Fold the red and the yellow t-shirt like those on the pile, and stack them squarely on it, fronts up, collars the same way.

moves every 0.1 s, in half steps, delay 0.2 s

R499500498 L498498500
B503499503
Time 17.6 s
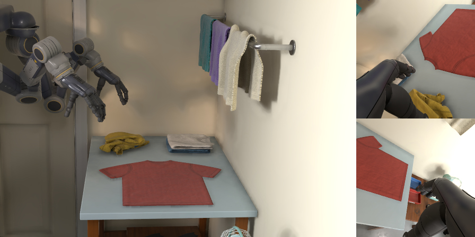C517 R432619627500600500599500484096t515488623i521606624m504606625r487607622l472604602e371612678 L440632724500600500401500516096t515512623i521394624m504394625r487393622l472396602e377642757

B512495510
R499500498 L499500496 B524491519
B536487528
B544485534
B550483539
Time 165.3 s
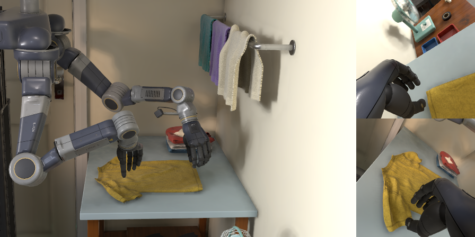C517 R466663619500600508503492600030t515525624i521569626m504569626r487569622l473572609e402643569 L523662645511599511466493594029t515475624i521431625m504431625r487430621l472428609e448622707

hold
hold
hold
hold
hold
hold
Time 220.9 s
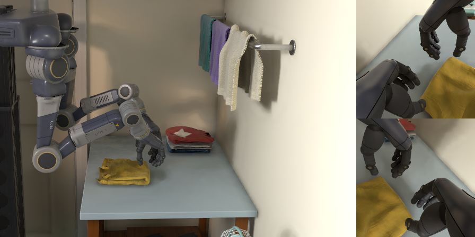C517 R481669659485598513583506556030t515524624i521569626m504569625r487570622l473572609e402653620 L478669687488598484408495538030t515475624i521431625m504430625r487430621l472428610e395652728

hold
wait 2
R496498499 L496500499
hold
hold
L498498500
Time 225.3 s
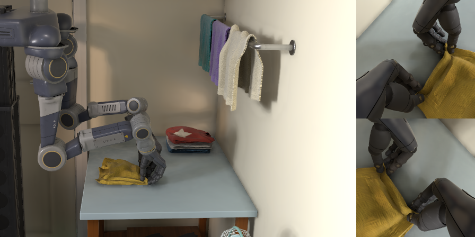C517 R481685658470595504579522557002t515535625i520551626m505552626r487547622l472549609e405652624 L478686687472595490411478540000t517464625i521448626m503450626r487453622l472451609e400652730

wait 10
R497488497500500498500 L496488501499500498500
R493472496501502496500 L494472500499498498500
R491454496503504495500 L491454502497496495500
R488438497504504493500 L487438501498496491500
R486434497504506493500 L487432501498496491500e502498507
R486434497506506493500 L488434499496494493500e506498510
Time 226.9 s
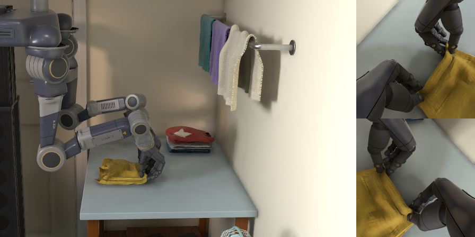C517 R481680658472596506580520557002t515535625i520552626m505552626r487547622l472549609e405653623 L477680687474596488410480539000t517464625i522447626m504450626r487453622l472451609e399652730

R489434495509504490500 L489436501495492488500
R489434495510504484500t504536483 L487436501494494482500
R484434496511506482500 L485434500495492480500
R484434498511506482500 L484432500493492480500
R490436498511504480500 L487434501493492478500
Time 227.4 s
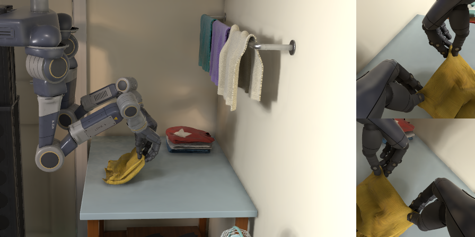C517 R478660657485598515585505553002t515535625i520552626m505552626r487547622l472549609e402653621 L474660687488598482406495533000t517464625i522447626m504449626r487453622l472451609e396652729

R494436499514504479500 L493436502494492476500
R501436502514504479500 L501436504496492476500
R508436508512502478500 L508438510496492476500
R515440512512504478500 L513440516496494476500
R518446517513504481500 L517444521498492475500
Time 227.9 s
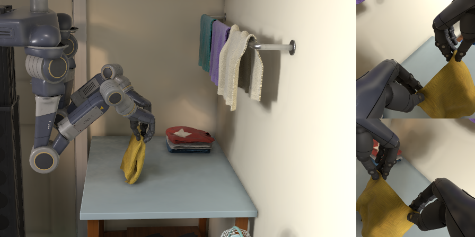C517 R477643658503597525586485549002t515536625i520552626m505552627r487547622l472549609e401652619 L474644687509597477405515526000t517463625i522447626m504449626r487453622l472451609e393652727

R522450526513502481500e514500526 L524450529500492475500
R527456534511500480500 L526458536500492477500
R528468544511500482500 L528466544499490479500
R529474549508500485500 L529474549500492484500
R528480553507500487500 L528480551502494486500
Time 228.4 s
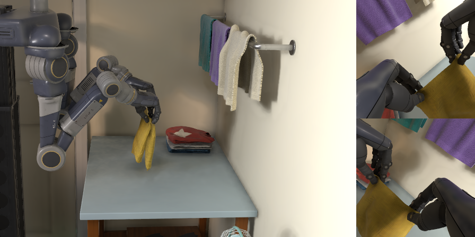C517 R485628666523590537581461544001t515536625i520552626m505552627r487547622l472549609e406652626 L481628695535591477410539518000t517463625i522447626m504449626r487453622l472451609e395652728

R530482553507500489500 L529484555501494488500
R527486554507500489500 L527486554499494487500
R526488552506500491500 L526488552501494490500
R521492540506500493500 L520492542500494492500
R513494528503500495500 L515494529500496494500
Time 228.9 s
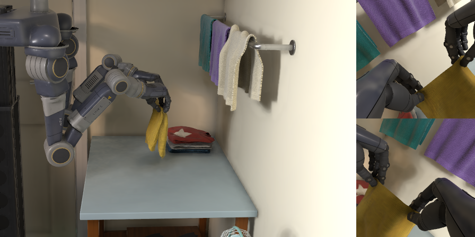C517 R493623679532585542577451541001t515536625i520553626m505552627r487547622l472549609e409651632 L490623708546586480414549513000t517463625i522447626m504449626r487453622l472451609e396652729

R505498514 L507498514501498496500
R500498502500500498500
hold
hold
hold
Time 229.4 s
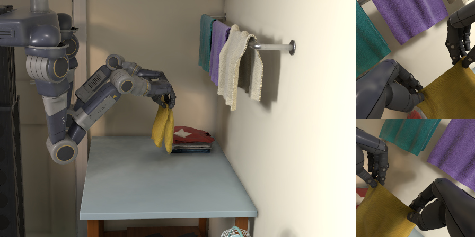C517 R497622686535583544575447540001t515536625i520553626m505552627r487547622l472549609e411651635 L494622715551584481416553511000t517463625i522447626m504449626r487453622l472451609e396652730

hold
hold
hold
hold
hold
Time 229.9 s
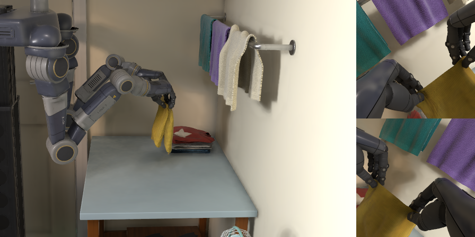C517 R497622686535583544575447540001t515536625i520553626m505552627r487547622l472549609e411651635 L494622715551584481416553511000t517463625i522447626m504449626r487453622l472451609e396652729

hold
hold
hold
hold
hold
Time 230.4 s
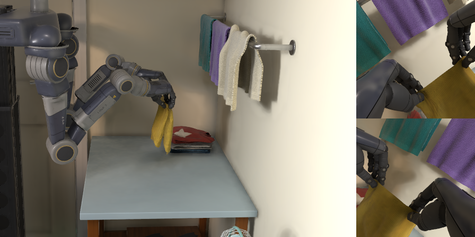C517 R497622686535583544575447540001t515536625i520553626m505552627r487547622l472549609e411651635 L494622715551584481416553511000t517463625i522447626m504449626r487453622l472451609e396652729

hold
hold
hold
hold
hold
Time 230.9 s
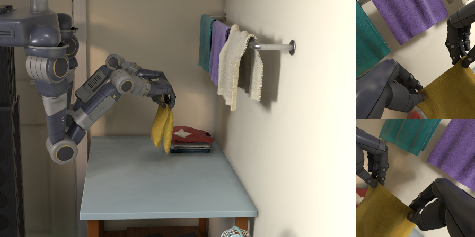C517 R497622686535583544575447540001t515536625i520553626m505552627r487547622l472549609e411651635 L494622715551584481416553511000t517463625i522447626m504449626r487453622l472451609e396652729

hold
R512500503502500499500 L510500502500498498500
R525502506503500497500 L525502508499498496500
R541502510503500495500 L540502512500498492500
R549502517504498493500 L549504517501496490500
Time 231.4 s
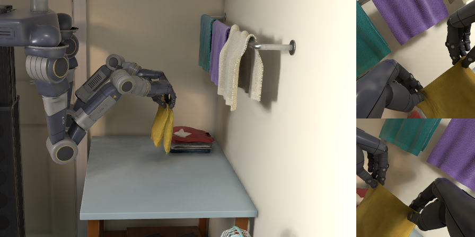C517 R499622687536582545574446540001t515536625i520553626m505552627r487547622l472549609e412650636 L495622716552584482416554510000t517463625i522447626m504449626r487453622l472451609e397652730

R553504520506498491500 L553504520501496490500
R551504519506500491500 L552502522501496490500
R551502519504500491500 L550502521501496490500
R548502521505500489500e518488525 L548502521501496490500e519494521
R548502523507500489500 L548502523501494490500
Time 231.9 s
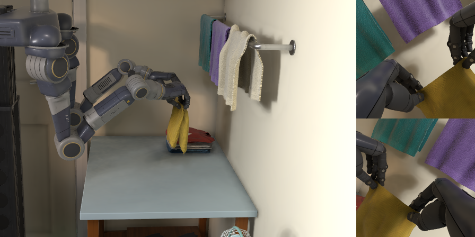C517 R513623692540578548570440538001t515536625i520553626m505552627r487547622l472549609e418648642 L510623721559579483421561508000t517463625i522447626m504449626r487453622l472451609e403651734

R549502527506500491500 L549502527501494490500
R549502525506500493500 L549502527502496490500
R549502525505500495500 L547502526502494492500
R549502527505500495500 L546502528501494494500
R546500528 L546500530501494494500
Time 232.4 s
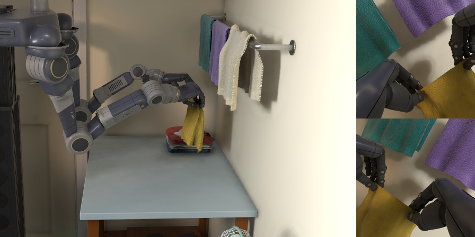C517 R526624699545572552566433536001t515536625i520553626m505552627r487547622l472549609e423645647 L523624728565574486425566505000t517463625i522447626m504449626r487453622l472451609e408649739

R544500532503498497500 L545500532501494494500
R543500534503498495500 L544500532501494494500
R540502537503500495500 L540500537501494494500
R533500541505498497500 L535500542501492494500
R523498549505498497500 L523500549503492497500
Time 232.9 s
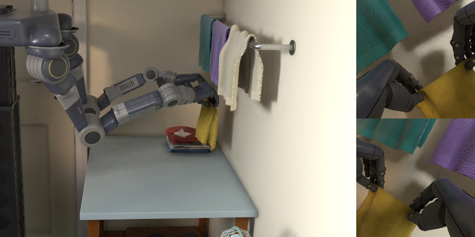C517 R540625708547569555563430534001t515536625i520553626m505552627r487547622l472549609e432639652 L537625737570571491429570502000t517463625i522447626m504449626r487453622l472451609e416646744

R515500553 L513500553502492499500
R506500557502498499500 L508500558502490499500
R502498558 L504500559502490499500
R500498556500498500500e512472528 L500498556502492499500
R498498555500498500500e512472528 L499498553502492499500
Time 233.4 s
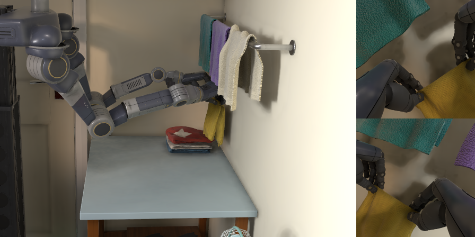C517 R547625724547567558561428533001t515536625i520553626m505552627r487547622l472549609e439632658 L544626753572570498430572498000t516463625i522447626m504449626r487453622l472451609e420643749

R496498555e511474521 L499498553504492499500
R495498552502498500500e512474519 L496500555504492501500
R495496542 L495498544502494500500
R495498528 L495498530
R495498513 L497498514
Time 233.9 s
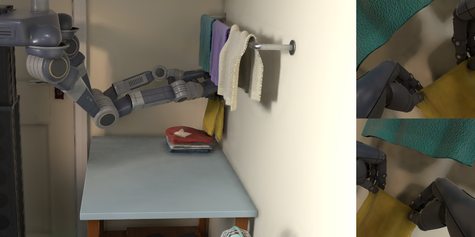C517 R547626739546567559561428534001t515536625i520553626m505552627r487547622l472549609e441626664 L544626767572569505431572495000t516463624i522447626m504449626r487453622l472451609e420641753

hold
L499498498500498500500
hold
hold
hold
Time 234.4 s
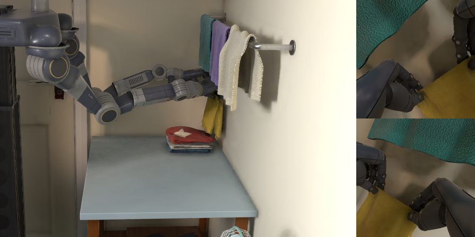C517 R547626743546567559561428534001t515537625i520553626m505552627r487547622l472549609e442624665 L544626772572570506431572494000t516463624i522447626m504449626r487453622l472451609e420641754

hold
R497496495 L497496497
R495496495 L497496495
R495496495
hold
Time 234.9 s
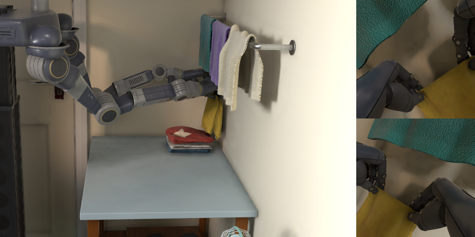C517 R547626743546567559561428534001t515537625i520553626m505552627r487547622l472549609e442624665 L544626772572570506431572494000t516463624i522447626m504449626r487453622l472451609e420641754

hold
hold
hold
hold
hold
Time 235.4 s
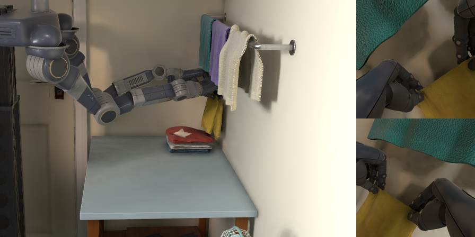C517 R547626743546567559561428534001t515537625i520553626m505552627r487547622l472549609e441624665 L544626772572570506431572494000t516463624i522447626m504449626r487453622l472451609e420641754

hold
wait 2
R500502498 L500502498
R505508497500500502500 L504508499501500502500
R505516497497500505500 L506516500500500506500
R505520497496500507500 L507522498498500508500
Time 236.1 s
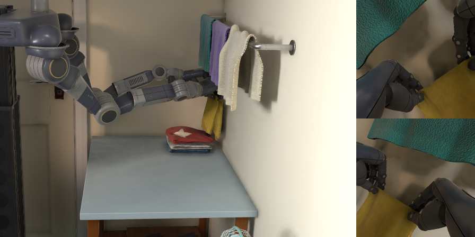C517 R547626743546567559561428534001t515537625i520553626m505552627r487547622l472549609e442624665 L544627772571570506430572494000t516463624i522447626m504449626r487453622l472451609e420641754

R503524497496500507500 L504522499498500508500e504494509
R500524498496500507500 L500524498500500508500
R498524500496500509500 L498524500500500508500
R499522498496500509500 L499524498499500510500
R497518497497500505500 L499518498500500508500
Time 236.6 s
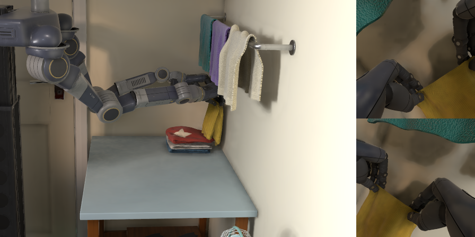C517 R548634743540573556567435537001t515536625i520553626m505552627r487547622l472549609e444621666 L546634772565576505424565493000t516463625i522447626m504449626r487453622l472451609e421640755

R497512497497500503500 L499512498501500504500
hold
hold
hold
hold
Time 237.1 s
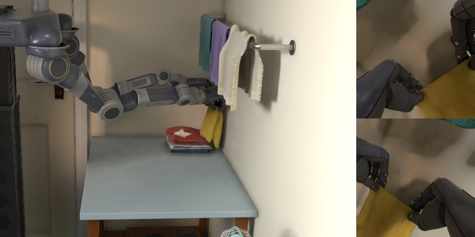C517 R548637743537575554569438538001t515536625i520553626m505552627r487547622l472549609e444621666 L546638772562578505422562494000t516463625i522447626m504449626r487453622l472451609e421639755

hold
hold
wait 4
R487496495500500498500 L488496497
R475494494501500496500 L474494496500498498500
R460494494503500495500 L460492494500498494500
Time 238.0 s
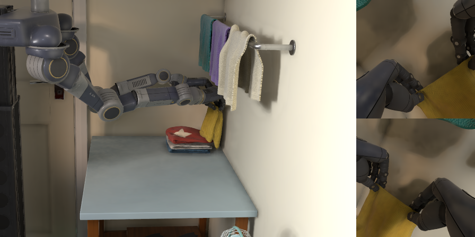C517 R548637743537575554569438538001t515536625i520553626m505552627r487547622l472549609e443621666 L545638772562578505422562494000t516463625i522447626m504449626r487453622l472451609e421640755

R452494492505500495500 L452494494500500492500
R449496491503500495500 L450496493502500492500
R449498491504500493500 L450498493502500492500
R451504492 L450504493
R452508492503500497500 L452508494500500498500
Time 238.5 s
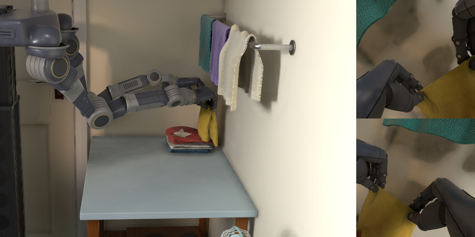C517 R537636742541572556565434537001t515536625i520553626m505552627r487547622l472549609e431631664 L534637771566575506426566493000t516463625i522447626m504449626r487453622l472451609e410646749

R452512492 L452512494500500498500
R452516492500500498500 L452516492501500496500
R454518493500500498500 L454520493
R454520493502498499500 L456522495499500498500
R456524493500498498500 L458522494
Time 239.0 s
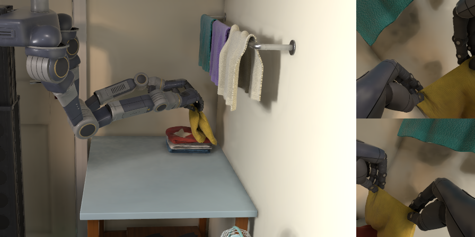C517 R524640740543570557564431535001t515536625i520553626m505552627r487547622l472549609e420638660 L521640769569572506428569494000t516463625i522447626m504449626r487453622l472451609e399651739

R461526492 L462526494
R470522495 L470524496
R480518497 L480518497
R490510498
L498502500
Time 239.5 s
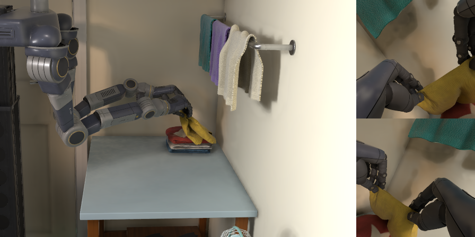C517 R514646739544569558563431536001t515537625i520553626m505552627r487547622l472549609e414643655 L511647768569572506428570493000t516463625i522447626m504449626r487453622l472451609e393653730

hold
hold
hold
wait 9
R491502496 L490502498
R483506496502500499500 L482504497500500498500
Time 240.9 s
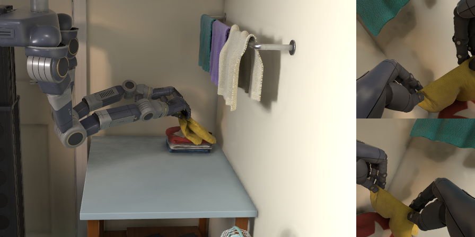C517 R514647739543569558563431536001t515537625i520553626m505552627r487547622l472549609e414643655 L511648768569572506428569493000t516463625i522447626m504449626r487453622l472451609e393653730

R474510496 L474508496501500496500
R468512496501500496500 L470512495501500496500
R468516494501500496500 L468514496501500496500
R470520495503500497500 L470516496501500496500
R472522495503500497500 L472520497501500496500
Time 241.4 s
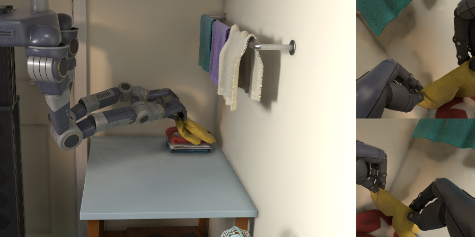C517 R508650739545568558561429535001t515537625i520553626m505552627r487547622l472549609e409645651 L505650768571570506430571494000t516463624i522447626m504449626r487453622l472451609e390653722

R472524495503500497500 L474522497501500496500
R476526496503500497500 L478524497501500496500
R481528495503500497500 L483526496501500496500
R491530496501500496500 L490528498
R499532498 L498528500
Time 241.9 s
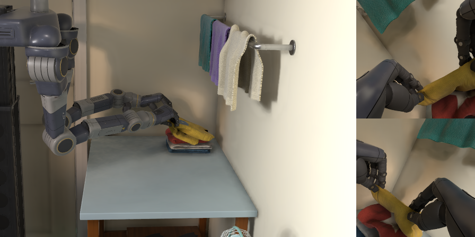C517 R502657738547565560559426533001t515537625i520553626m505552627r487547622l472549609e406648645 L499656767573568506433574494000t516463624i522447626m504449626r487453622l472451609e387652713

R504524499 L504524499
R506516500 L506514500
L502506499
hold
hold
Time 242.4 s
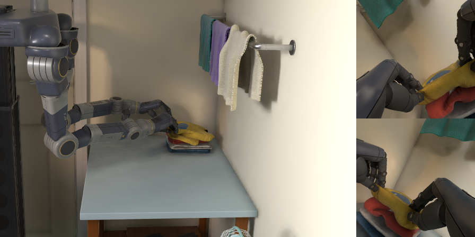C517 R502664738548564560558426533001t515537625i520553626m505552627r487547622l472549609e409649643 L499662767574567507433574494000t516463624i522447626m504449626r487453622l472451609e387652714

hold
hold
hold
R499498498
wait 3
L498496500
R497496497t503526488i499484493m499494495r500505500l499504501 L496496499t502475489i498515494m501505496r500495501l499496501
R495494495t501505496i501502498m499508498r499513501l498515502 L494494499t500496497i499495500m500490499r499484501l498485502
R493494494t500486499i501517499m499516499r499521500l499522501 L495494497t499516500i499483499m500477501r500476501l500478501
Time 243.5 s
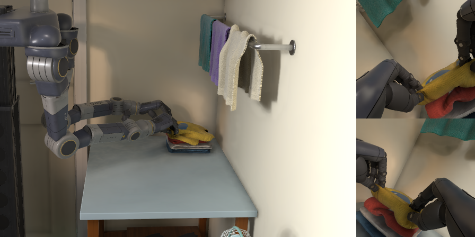C517 R502664738548564560558426533001t515537625i520553626m505552627r487547622l472549609e409649643 L499663767574567506433574494000t516463624i522447626m504449626r487453622l472451609e387652714

R491494494t500481501i501518500m500519500r500522501l501522499 L492494498t499521501i499480499m500483500r500479499l502479499
R489494493t500479501i500518499m500515500r501513499 L490494498t499520501i500482498m500486499r501488499l502487499
R485494494t500491501i500508500r501508499l502507499 L486494497t499508500i500492499m500495499r501494499l501493499
R484494492t500498500m500502500 L483494496
R480494491 L479494495
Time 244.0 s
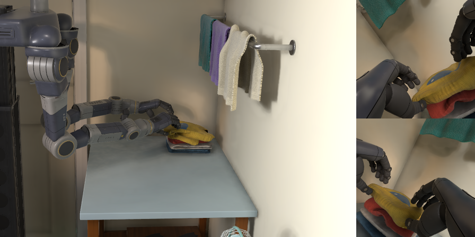C517 R500663737548564560558426533040t515519624i521574626m504574625r487572622l472575609e406649642 L497661767574567507433574494040t515481625i521426625m504427625r487427622l472425609e387652712

R476492488i500499500 L477492494
R472490487 L472490495m500501500
R473488485 L472488497e504494476
R477484484497500503500 L479486495499500506500
R482480483492498508500 L485480494499502512500
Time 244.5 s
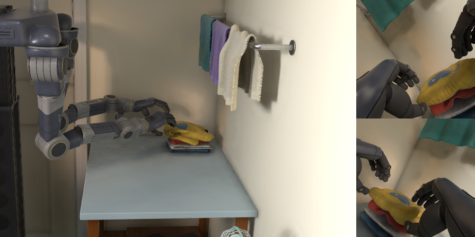C517 R494661734548564560558426533041t515519624i521574626m504574626r487575622l473577609e399649640 L491660766574567507433574494041t515481624i521425625m504425626r488425622l472423609e386650706

R484470473484498513500e456482534 L489470495497502518500
R487462462481498516500e458476543 L491460496498500524500
R492464457480496515500e476480537 L493456494497500526500
R501466455480494515500e497484534 L500456494497500526500
R507466456478492513500 L506460491497500526500
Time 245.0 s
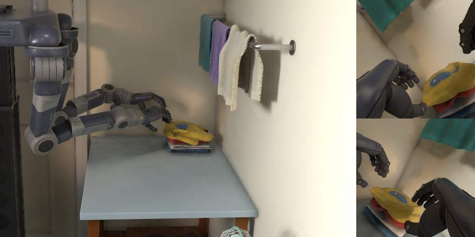C517 R490654727540575553565436542041t515519624i521574626m504574626r487575622l473577609e389645648 L487652765562578505422562494041t515481624i521425625m504426625r488425622l472423609e387651710

R511468457477490511500 L510462492498500524500
R515470456477488511500 L515462491498500524500
R518470455477488509500 L517460490498500524500
R518470453477488509500 L521460489498500524500
R520472454479490509500 L521460489497500522500
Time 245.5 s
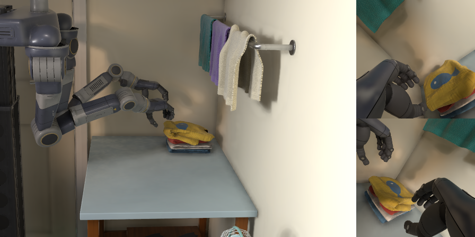C517 R492647716528588539566453558041t515519624i521574626m504574626r487575622l473577609e394642656 L489643764543590504410543493041t515481624i521425625m504426626r488425622l472423609e391653727

R518478461486492507500 L517468490498498516500
R511484472490494506500 L512478493499498510500
Re516486519 L506488493
R499496496498498500500
L496498499500502500500
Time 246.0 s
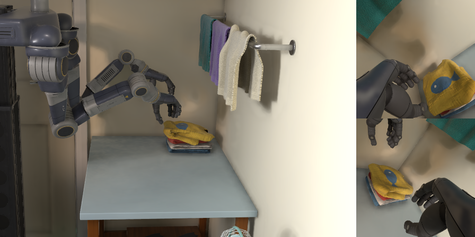C517 R497641704518595526564468570041t515519624i521574626m504574626r487575622l473577609e406637665 L494635762526596502404526491041t515481624i521425625m504426626r488425622l472423609e403648748

hold
L500498498500500500500
hold
L499498498
hold
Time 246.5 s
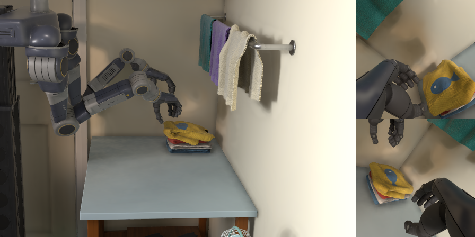C517 R497640704518595525563469571041t515519624i521574626m504574626r487575622l473577609e406636666 L494634762526597502404526492041t515481624i521425625m504426626r488425622l472423609e404647749

hold
hold
R498500500
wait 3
L492512492501500494500
L485528486502500486500
L479542478501498480500
